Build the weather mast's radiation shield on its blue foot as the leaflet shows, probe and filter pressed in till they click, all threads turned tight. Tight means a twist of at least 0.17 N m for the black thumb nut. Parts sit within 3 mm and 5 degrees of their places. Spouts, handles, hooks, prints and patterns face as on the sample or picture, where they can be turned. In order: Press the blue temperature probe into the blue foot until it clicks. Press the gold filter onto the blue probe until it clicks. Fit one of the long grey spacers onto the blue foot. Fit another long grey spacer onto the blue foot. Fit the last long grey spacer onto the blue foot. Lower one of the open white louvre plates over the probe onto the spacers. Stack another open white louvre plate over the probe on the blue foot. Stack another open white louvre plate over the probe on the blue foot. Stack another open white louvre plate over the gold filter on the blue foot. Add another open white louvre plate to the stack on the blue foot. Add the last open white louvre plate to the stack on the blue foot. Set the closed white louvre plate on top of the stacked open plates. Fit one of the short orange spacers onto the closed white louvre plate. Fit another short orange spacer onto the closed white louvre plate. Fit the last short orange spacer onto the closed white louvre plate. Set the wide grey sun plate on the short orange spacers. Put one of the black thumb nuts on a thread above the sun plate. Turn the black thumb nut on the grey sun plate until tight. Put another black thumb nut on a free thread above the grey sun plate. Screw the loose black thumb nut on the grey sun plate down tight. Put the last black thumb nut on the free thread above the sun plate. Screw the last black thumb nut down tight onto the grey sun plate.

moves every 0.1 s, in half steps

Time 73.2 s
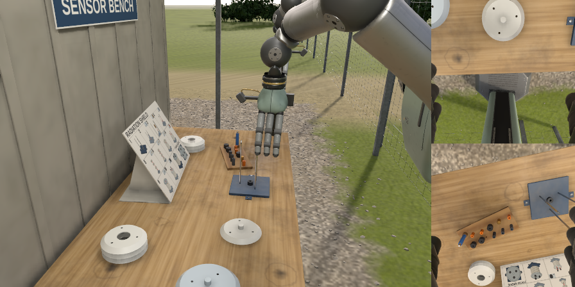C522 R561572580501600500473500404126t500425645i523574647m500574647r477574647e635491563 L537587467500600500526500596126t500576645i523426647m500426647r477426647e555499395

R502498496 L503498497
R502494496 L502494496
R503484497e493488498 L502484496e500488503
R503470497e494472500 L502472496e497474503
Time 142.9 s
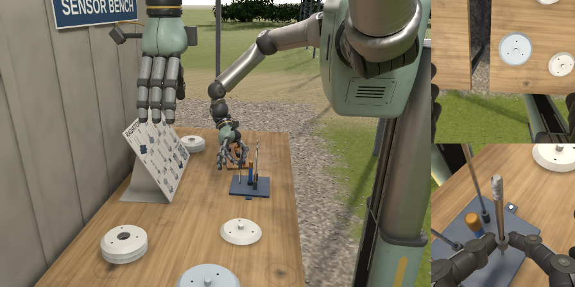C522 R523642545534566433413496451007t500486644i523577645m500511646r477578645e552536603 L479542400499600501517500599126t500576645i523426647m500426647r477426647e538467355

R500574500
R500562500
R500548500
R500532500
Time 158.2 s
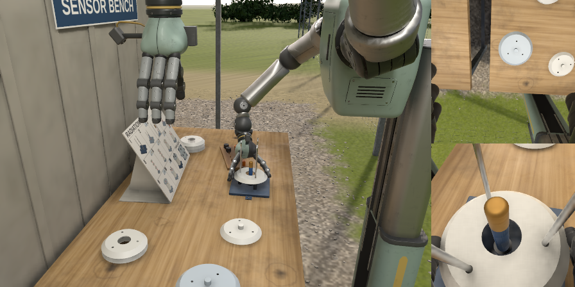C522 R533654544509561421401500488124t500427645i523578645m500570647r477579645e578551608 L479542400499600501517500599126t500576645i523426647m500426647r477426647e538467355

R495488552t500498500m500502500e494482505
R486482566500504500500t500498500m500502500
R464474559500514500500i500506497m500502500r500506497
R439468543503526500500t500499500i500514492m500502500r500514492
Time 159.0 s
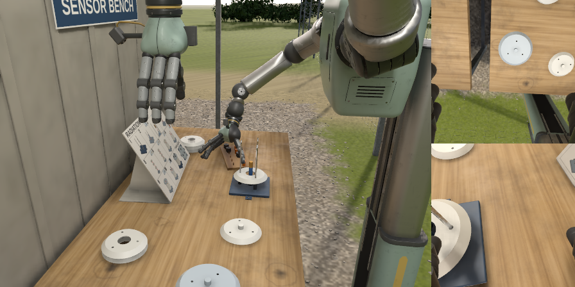C522 R506642556476564427405500531126t500425645i523597633m500573647r477598633e583545611 L479542401499600500517500599126t500576645i523426647m500426647r477426647e538466355

R415466439504560499500r500507495e515502502
R424472426504560499500
R434478409504562499500
R444488397504562499500t500501500i500501499r500501499
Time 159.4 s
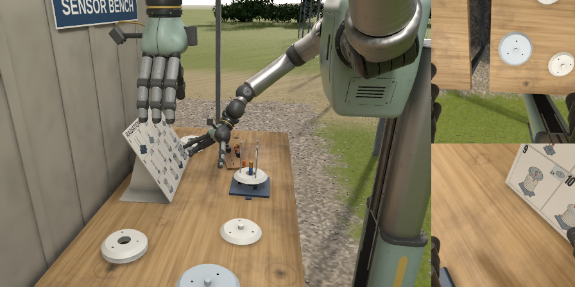C522 R489637540448567447428500570126t500424645i523602630m500574647r477601631e585548611 L479542400499600500517500599126t500576645i523426647m500426647r477426647e538467355

R459500392503558497500
R470508393503554497500
R483520405503546497500
R493526426502536499500e470572444
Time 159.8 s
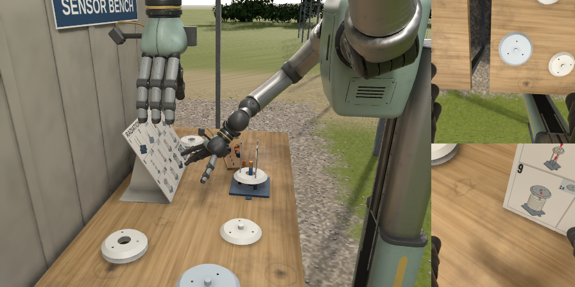C522 R482640520434569470458500591126t500425645i523602629m500574647r477601631e578565601 L478542400499600501517500599126t500576645i523426647m500426647r477426647e538467355

R500528452502526499500
R503522479502516499500
R503512495
hold
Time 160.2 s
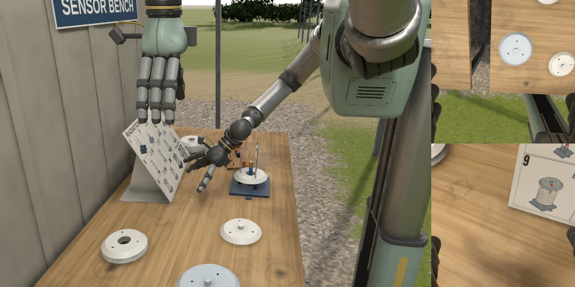C522 R482644515432570477468499595126t500425645i523602629m500574647r477601631e576572595 L478542400499600501517500599126t500576645i523426647m500426647r477426647e538467355

R503500500
hold
B500500501
B500497510
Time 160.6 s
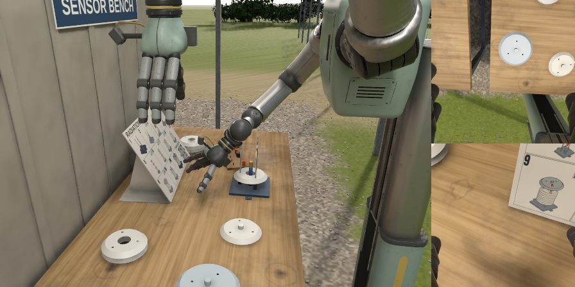C522 R482644515432570477467499594126t500425645i523602629m500574647r477601631e576573594 L479542400499600501516500599126t500576645i523426647m500426647r477426647e538467355

B499491525
B498484542
B497479555
B497477563
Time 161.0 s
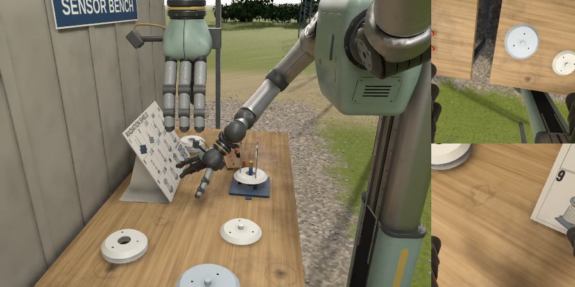C522 R479644504436570468454499589126t500425645i523602629m500574647r477601631e563572596 L491542390499600501503499600126t500576645i523426647m500426647r477426647e553467354

B497477563
B498478559
B498482549
B499488535
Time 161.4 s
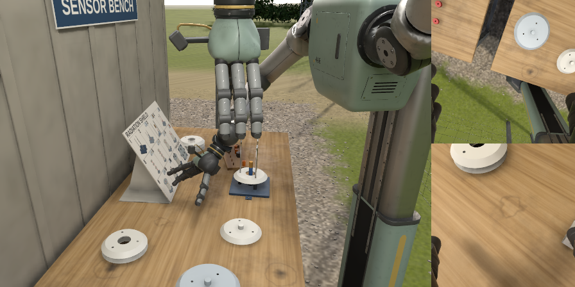C522 R477644492442570458440499580126t500425645i523602629m500574647r477601631e544573596 L508542382499600500486500599126t500576645i523426647m500426647r477426647e576467356

B500495516
hold
hold
hold
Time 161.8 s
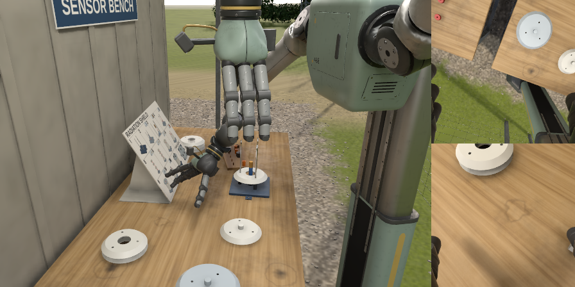C522 R476644491443570457439499579126t500425645i523602629m500574647r477601631e540573596 L509542381499600500485499599126t500576645i523426647m500426647r477426647e579467356

hold
hold
hold
hold
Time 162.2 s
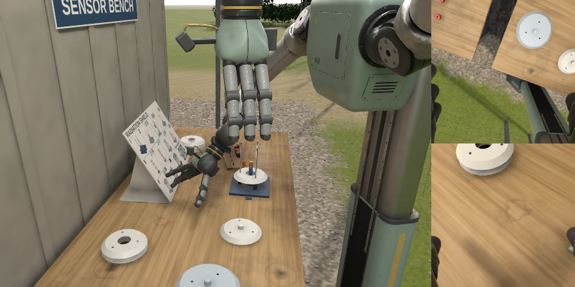C522 R476644491443570457439499579126t500425645i523602629m500574647r477601631e540572596 L509542381499600500485500599126t500576645i523426647m500426647r477426647e579467356

hold
hold
R496500490
R492502473
R489504445
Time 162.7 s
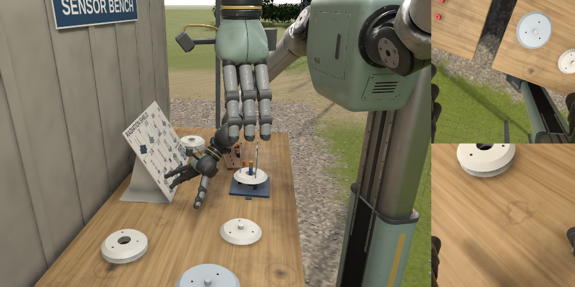C522 R475644488443570457439499579126t500425645i523602629m500574647r477601631e539574593 L509542381499600500485500599126t500576645i523426647m500426647r477426647e579467356

R488504423
R482506407e467536420
R475506405e463530413
R463506407e465526408
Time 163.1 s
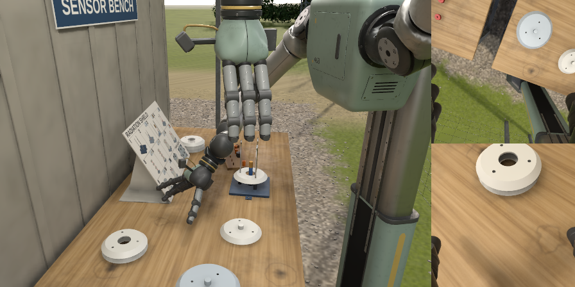C522 R471646469443570457439499579126t500425645i523602629m500574647r477601630e533582577 L509542381499600500485500599126t500576645i523426647m500426647r477426647e579467356

R449506415e466518407
R432504429e465506411
R420504442e464498417
R412504460e465490424
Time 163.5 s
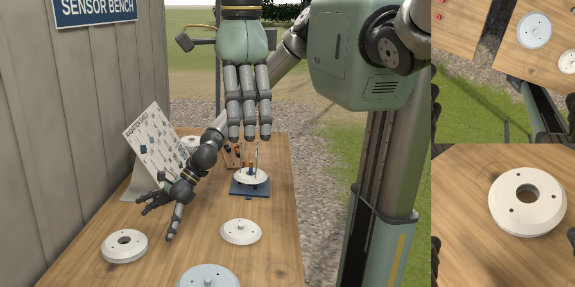C522 R456648453443570457439499579126t500425645i523602629m500574647r477601630e526584558 L509542381499600500485500599126t500576645i523426647m500426647r477426647e579467356

R410504473e465484430
R424504487e470482444
R437504495498500501500e476482455
R457504500
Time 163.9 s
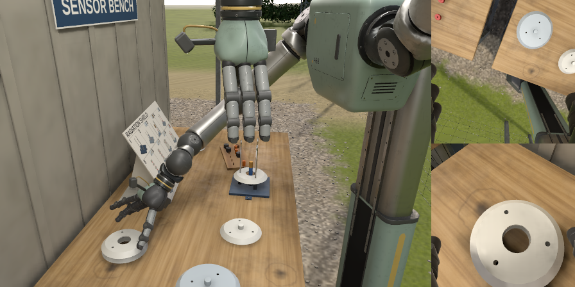C522 R439649448443570457439499579126t500425645i523602629m500574647r477601630e519580546 L509542381499600500485500599126t500576645i523426647m500426647r477426647e579467356

R479504503
R493502504
hold
hold
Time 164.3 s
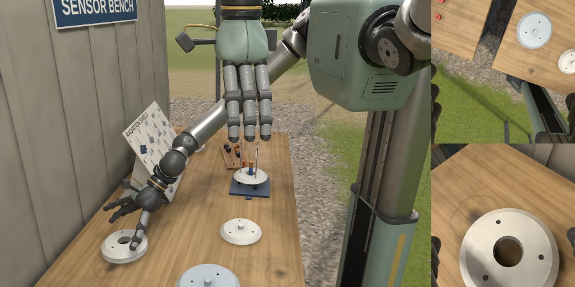C522 R435650448443569457439499579126t500425645i523602629m500574647r477601630e518579544 L509542381499600500485499599126t500576645i523426647m500426647r477426647e579467356

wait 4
R501498504
hold
hold
hold
R501506504
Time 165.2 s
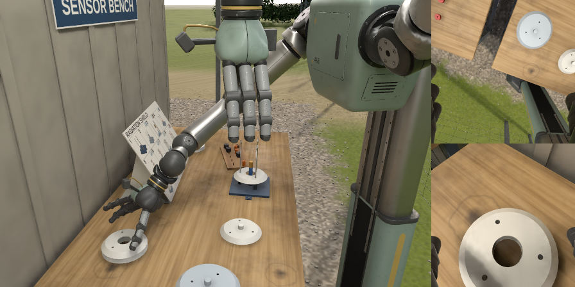C522 R435650449443569457439499579126t500425645i523602629m500574647r477601630e518579544 L509542381499600500485499599126t500576645i523426647m500426647r477426647e579467356

R504516507
R504526507500498500500
R502532509
R502534506
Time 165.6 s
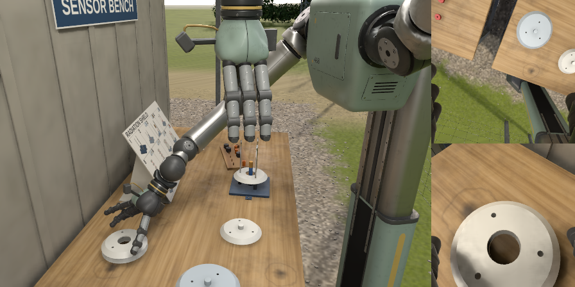C522 R435656450443570456439499579126t500425645i523602629m500574647r477601630e519580542 L509542381499600500485499599126t500576645i523426647m500426647r477426647e579467356

R504532505
R503522503
R503514503
hold
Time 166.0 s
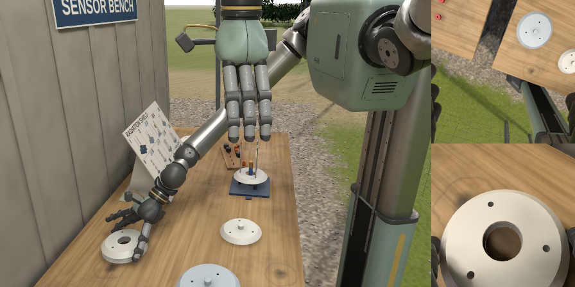C522 R436661450443570456438499579126t500425645i523602629m500574647r477601630e521582539 L509542381499600500485499599126t500576645i523426647m500426647r477426647e579467356

hold
hold
hold
Rt500502500m500498500
R500498500499500498500t500505500m500495500
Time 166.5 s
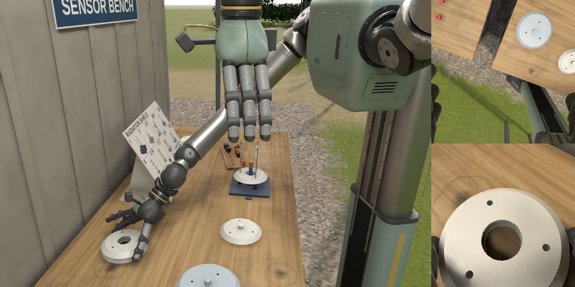C522 R435661450443570456438499579126t500426645i523602629m500572647r477601630e521582539 L509542381499600500485499599126t500576645i523426647m500426647r477426647e579467356

Rm500495500
Rt500504500m500495500
Rt500503501m500494502r500501499
Rt500512504i500496503m500479505r500499501
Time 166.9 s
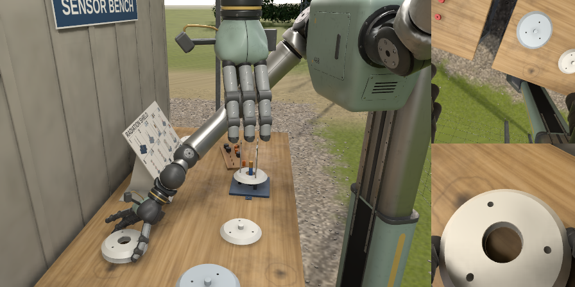C522 R435661450444570456438500579122t500429645i523602629m500569647r477601631e520581539 L509542381499600500485499599126t500576645i523426647m500426647r477426647e579467356

R503494503t500522506i500494505m500464505r500496504
R503490503t500526505i500494505m500460503r500493506
R503480503t500527504i500494505r500492506
R505468503i500494505m500461502e490492516
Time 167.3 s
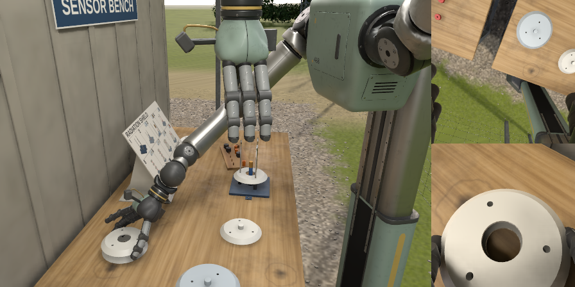C522 R435659450444570456438500579119t500430646i523595635m500567647r477594637e520581540 L509542381499600500485499599126t500576645i523426647m500426647r477426647e579467356

R524448506i500493505r500494504e495494539
R545432509t500525504i500493504r500494504e503500558
R567426513i500493504r500493504e513504566
R576422513i500493504e524512561
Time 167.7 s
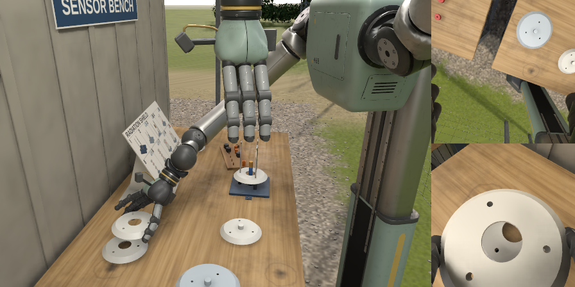C522 R446644452443570456439500579119t500430646i523587640m500567647r477586641e521581552 L509542381499600500485499599126t500576645i523426647m500426647r477426647e579467356

R572432512i500493504r500496502e531518545
R556444509i500493504r500495502e525512531
R538462507i500493503r500495502
R522480504
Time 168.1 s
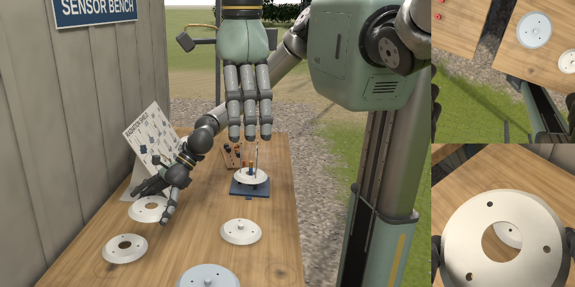C522 R457634453443570456439500579119t500430646i523579644m500567647r477581644e526584560 L509542381499600500485499599126t500576645i523426647m500426647r477426647e579467356

R513494502r500496502
hold
hold
hold
B499498500
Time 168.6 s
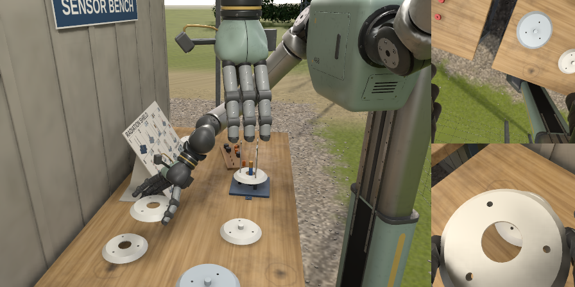C522 R457634453444570456438500579119t500430646i523577645m500566647r477578645e527584561 L509542381499600500485499599126t500576645i523426647m500426647r477426647e579467356

B495491500
B490481500
B484471500
B480463500
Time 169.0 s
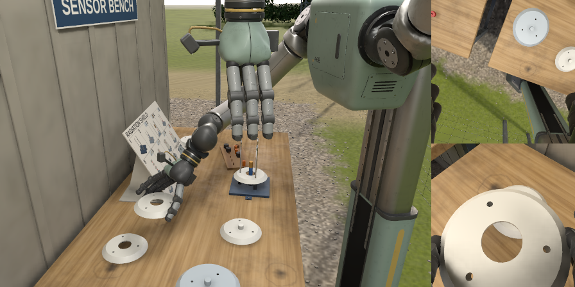C522 R460634460444570456438500579119t500430646i523577645m500566647r477577645e530584569 L511543387499600501485499599126t500576645i523426647m500426647r477426647e582466364

R505494512 B476455500
B473449500
B470444500
B470443500
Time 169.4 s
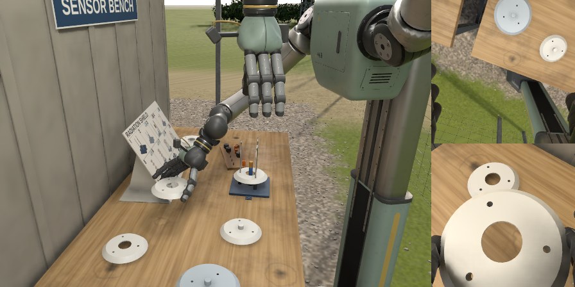C522 R468634485444570456439500579119t500430646i523577645m500566647r477577645e538584592 L520542412499600500485500599126t500576645i523426647m500426647r477426647e590466387

B469442500
B469443500
B471446500
B473450500
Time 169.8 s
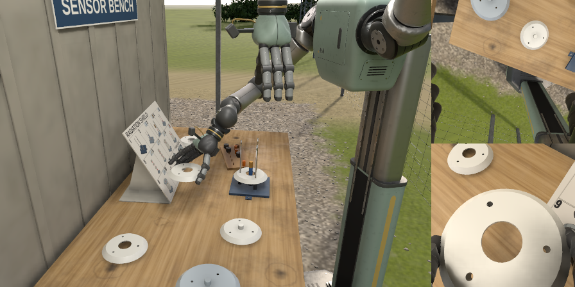C522 R478634511444570456438500579119t500430646i523577645m500566647r477577645e547584619 L529542439499600500485500599126t500576645i523426647m500426647r477426647e600467414

B476456500
B480463500
B485472500
B490480500
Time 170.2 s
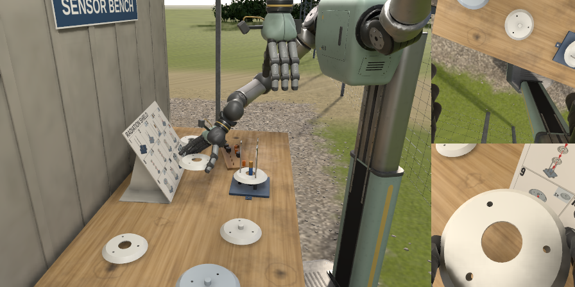C522 R484634530444570456438500579119t500430646i523577645m500566647r477577645e553584636 L535542457499600500485500599126t500576645i523426647m500426647r477426647e605467432

B495491500
hold
hold
hold
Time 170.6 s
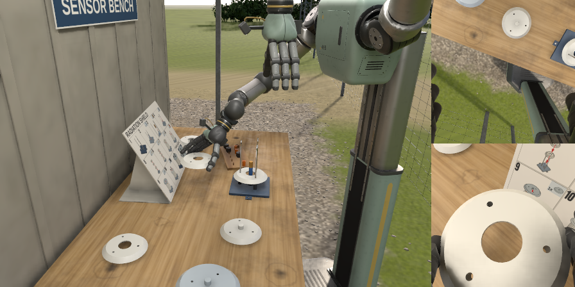C522 R485634531444570456438500579119t500430646i523577645m500566647r477577645e554584639 L536542458499600500485500599126t500576645i523426647m500426647r477426647e606467434

hold
hold
hold
hold
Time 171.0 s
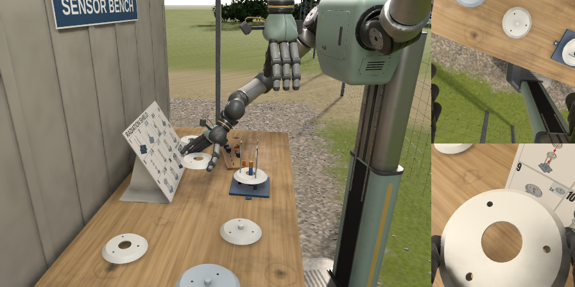C522 R485634531444570456438500579119t500430646i523577645m500566647r477577645e554584639 L536542459499600500485500599126t500576645i523426647m500426647r477426647e607467434

hold
hold
R511490504500496500500
R521476508500488500500
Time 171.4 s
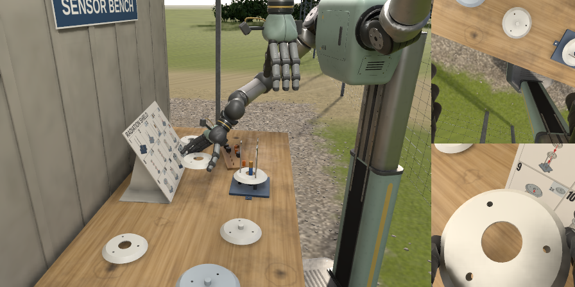C522 R486633531444570455437500578119t500430645i523577645m500566647r477577645e555584639 L536542458499600500485499599126t500576645i523426647m500426647r477426647e607467434

R529452515500474500500
R536432516498460501500e485472540
R546430519500450500500e479462545
R557442522500444500500e479458545
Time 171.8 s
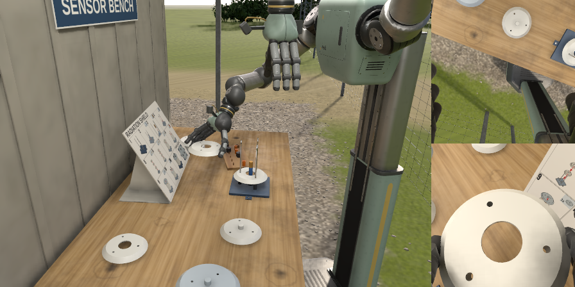C522 R493621534458569442419500559119t500430645i523577645m500566647r477577645e553579648 L536542459499600500485500599126t500576645i523426647m500426647r477426647e607467434

R566454524500440500500
R575466527502440499500
R580474528502440499500
R583482528500442500500
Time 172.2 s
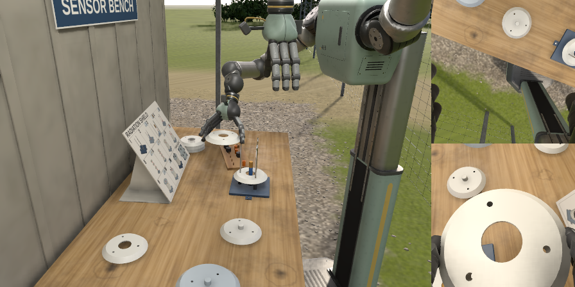C522 R509613539486570430402499518119t500430645i523577645m500566647r477577645e550571657 L536542458499600500485499599126t500576645i523426647m500426647r477426647e607467434

R575490525500454500500
R564496521499464498500
R544504514499476498500
R526506509500486500500
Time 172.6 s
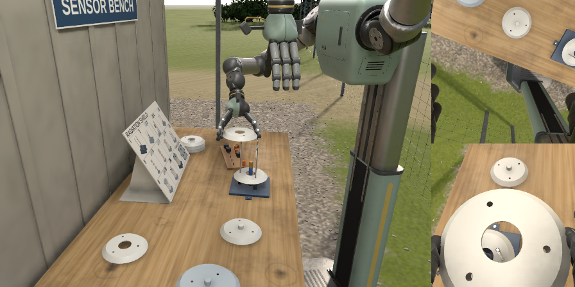C522 R523613543506569428400499491119t500430645i523577645m500566647r477577645e551569661 L536542459499600500485500599126t500576645i523426647m500426647r477426647e607467434

R512504505500492500500
hold
Rt500526504m500462502
hold
R504498502
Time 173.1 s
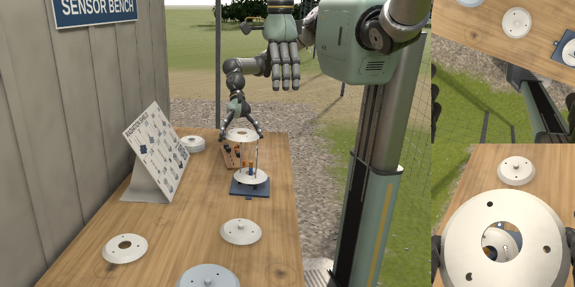C522 R524613543508569428401499488119t500430646i523577645m500567647r477577645e551569662 L536542458499600500485500599126t500576645i523426647m500426647r477426647e607467434

R513498499502500499500
R524500497
R537502497502502499500
R543506497502502499500
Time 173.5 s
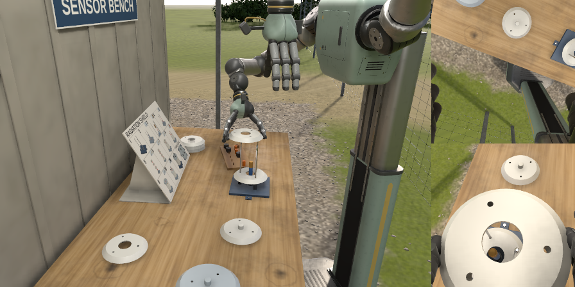C522 R529614543509570429401500488119t500430646i523577645m500567647r477577645e552570662 L536542458499600500485500599126t500576645i523426647m500426647r477426647e607467434

R534508497502500499500
R520508498
R510508502
R504506502
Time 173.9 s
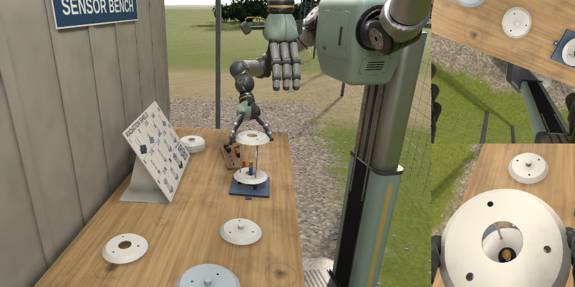C522 R534616542509570430401501488119t500430646i523577645m500567647r477577645e554571662 L536542458499600500485499599126t500576645i523426647m500426647r477426647e607467434

R501508502
R501508502
R501510502
R501510502
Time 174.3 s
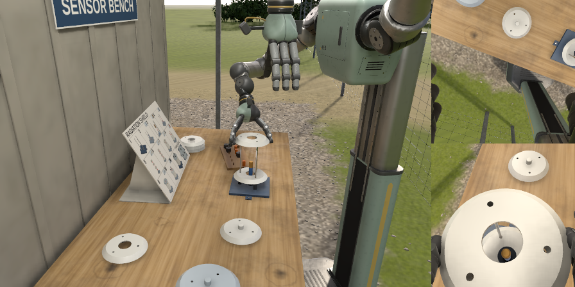C522 R533618542509570430401501488119t500430646i523577645m500567647r477577645e554572662 L536542458499600500485500599126t500576645i523426647m500426647r477426647e607467434

hold
hold
hold
R503514503
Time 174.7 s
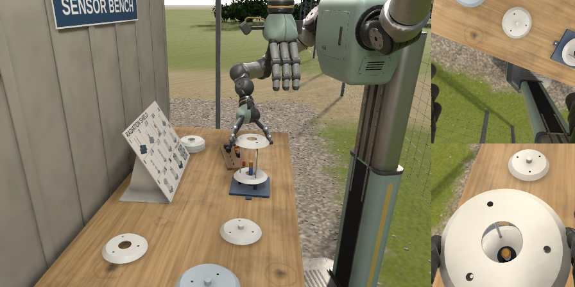C522 R533619542509570430401501488119t500430645i523577645m500567647r477577645e555572662 L536542458499600500485500599126t500576645i523426647m500426647r477426647e607467434

R503532503
R501556502e509512495
R501574502
R501586502
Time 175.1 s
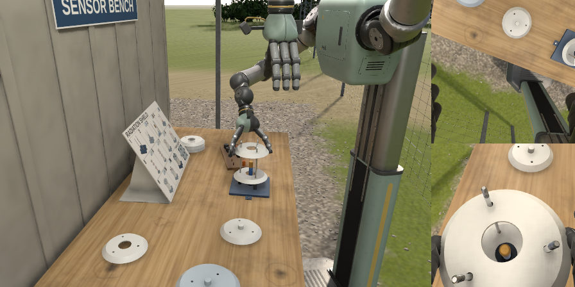C522 R534630542510570430401501488118t500430645i523577645m500567647r477577645e557575661 L536542458499600500485500599126t500576645i523426647m500426647r477426647e607467434

R501584502
R501574502501502502500
R501560502
R501540502
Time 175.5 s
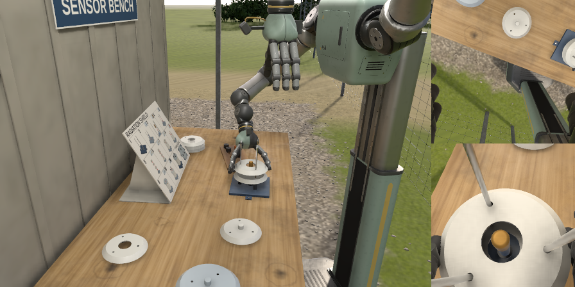C522 R534647542509571430401501489118t500430645i523577645m500566647r477577645e561580658 L536542458499600500485500599126t500576645i523426647m500426647r477426647e607467434

R501524504
R501510504
R501502502
hold
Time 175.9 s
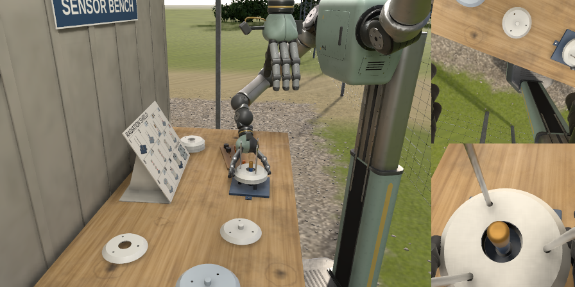C522 R534650542509571430401501489118t500430645i523577645m500566647r477577645e562581657 L536542458499600500485499599126t500576645i523426647m500426647r477426647e607467434

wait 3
R501500502t500523504m500468503
R501502502t500509503m500487503
R501502502t500499500m500500501
R501502504m500501500
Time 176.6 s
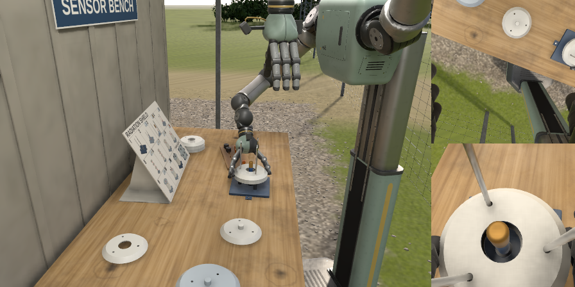C522 R534650542509571430401501489122t500428645i523577645m500568647r477577645e562581657 L536542458499600500485500599126t500576645i523426647m500426647r477426647e607467434

R499498517
R498492534t500500501m500500501
R493484559t500499501i500502499m500502501r500502499
R488480580498504501500t500497500m500504500
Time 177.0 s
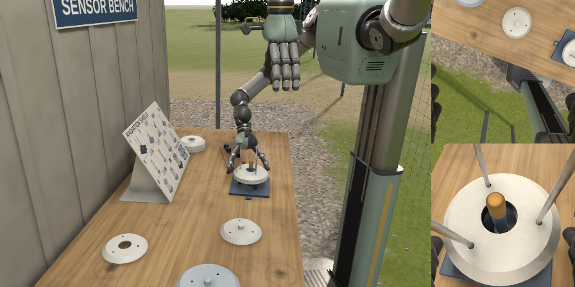C522 R532648551508571430401501489126t500427645i523578645m500571647r477578645e563579662 L536542458499600500485499599126t500576645i523426647m500426647r477426647e607467434

R472482589496512501500i500504498m500503500r500504498e520462565
R456486586494520500500i500512494r500513493e522462558
R443490587494524500500i500518490m500501500r500514492
R439494585493524501500i500516490r500514492
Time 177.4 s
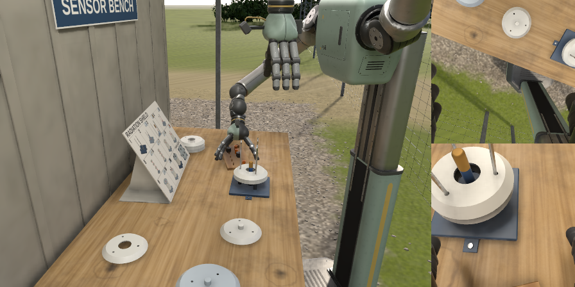C522 R522646570497568427400501504126t500424645i523592638m500573647r477590639e569571676 L536542459499600500485500599126t500576645i523426647m500426647r477426647e607467434

R438498590493526501500i500512492r500513491
R436498588493526501500i500508494r500510492
R436496588493524504500
R436496591493524504500i500503498r500503497
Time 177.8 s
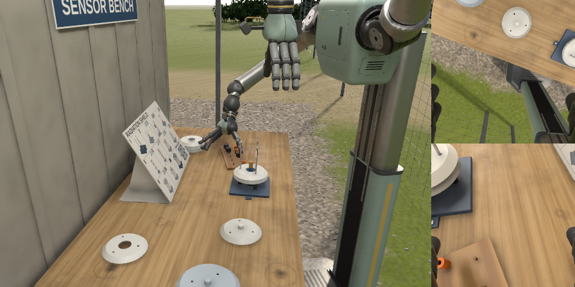C522 R507645589482564425403500523126t500424645i523602630m500574647r477599632e574566683 L536542459499600500485500599126t500576645i523426647m500426647r477426647e607467434

R438496590494522502500r500504496
R438496587496520501500r500503498
R438498587497518503500e495484510
R438498590497516503500r500504496
